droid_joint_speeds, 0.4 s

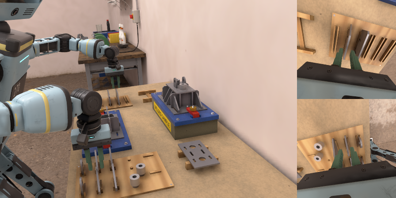R joints 80 83 -69 118 -99 82 -55, 382 -432 93, 0 0 -100, -100 1 0, 23. L joints 114 54 -105 85 92 -77 -60, 543 382 100, 0 0 -100, -100 1 0, 23. Torso joints 447. Base. Camera 411 -1134 536, 20 92 -33, 97 -24 -7

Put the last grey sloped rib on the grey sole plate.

[0.00, 0.00, 0.00, 0.00, 0.00, 0.00, 0.00, 0.79, -0.02, -0.01, 0.00, -0.01, -0.01, 0.02, 0.00, 0.79, 0.000, 0.000, 0.000, 0.000]
